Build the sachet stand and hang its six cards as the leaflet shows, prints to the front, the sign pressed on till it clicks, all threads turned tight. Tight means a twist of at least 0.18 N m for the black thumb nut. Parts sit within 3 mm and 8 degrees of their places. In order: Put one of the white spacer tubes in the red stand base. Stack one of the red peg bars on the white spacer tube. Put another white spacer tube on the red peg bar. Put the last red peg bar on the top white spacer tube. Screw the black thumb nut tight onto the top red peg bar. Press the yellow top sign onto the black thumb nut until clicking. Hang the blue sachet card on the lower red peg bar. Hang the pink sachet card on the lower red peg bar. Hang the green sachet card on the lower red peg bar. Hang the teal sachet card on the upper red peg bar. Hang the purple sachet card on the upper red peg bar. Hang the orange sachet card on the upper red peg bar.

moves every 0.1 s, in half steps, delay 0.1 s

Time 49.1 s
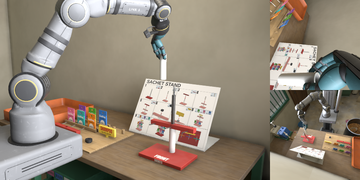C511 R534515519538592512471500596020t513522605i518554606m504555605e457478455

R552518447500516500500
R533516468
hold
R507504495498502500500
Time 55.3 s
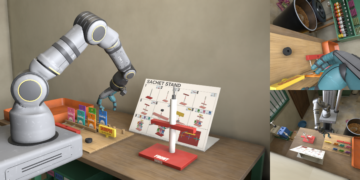C511 R466579550507594534400506503042t513512605i518567606m503566605e467493475

R370556575499430496500
R370556575499428496500
R371556573501430496500
R375554569501432496500
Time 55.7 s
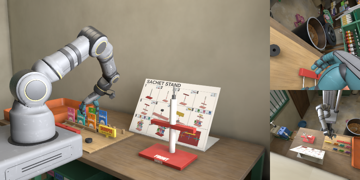C511 R444589562495594533408508462042t513512605i518567606m503566605e462506493

R384550564501438496500
R399544556501446496500
R417536547501456496500
R441526532500468498500
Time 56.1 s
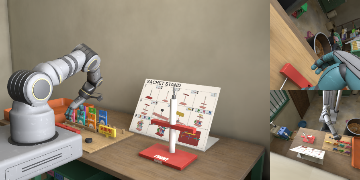C511 R424597573485595529427510432042t513512605i518567606m503566605e448521508

R461516521500478498500
R480508511
hold
hold
